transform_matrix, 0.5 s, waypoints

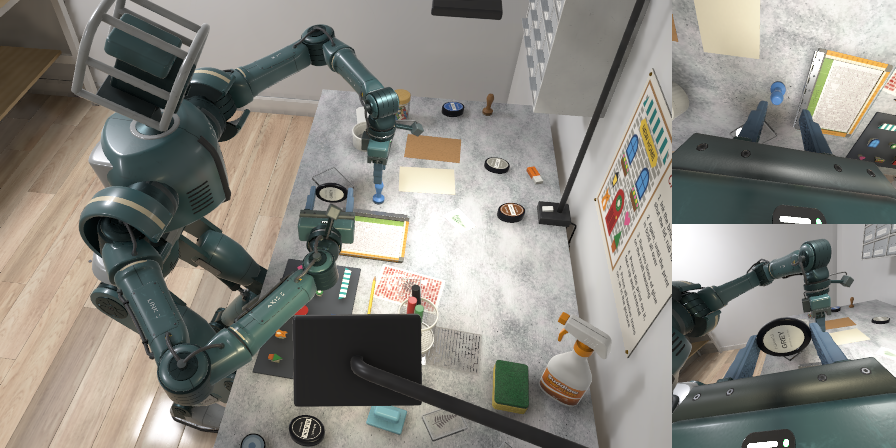R 401 8 232, -14 99 -1, 99 14 1, 69. L 468 230 113, 1 0 -100, 2 -100 0, 45. Base. Camera 631 -842 1086, -17 66 -73, 97 24 -2
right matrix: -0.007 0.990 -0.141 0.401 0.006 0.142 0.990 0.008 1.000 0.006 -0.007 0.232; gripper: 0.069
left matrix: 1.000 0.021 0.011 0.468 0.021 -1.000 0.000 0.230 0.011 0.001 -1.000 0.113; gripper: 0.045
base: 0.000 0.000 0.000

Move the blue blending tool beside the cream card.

right matrix: -0.007 0.990 -0.141 0.401 0.006 0.141 0.990 0.008 1.000 0.006 -0.007 0.233; gripper: 0.062
left matrix: 1.000 0.021 0.011 0.468 0.021 -1.000 0.001 0.230 0.011 -0.001 -1.000 0.113
base: 0.003 -0.006 0.046
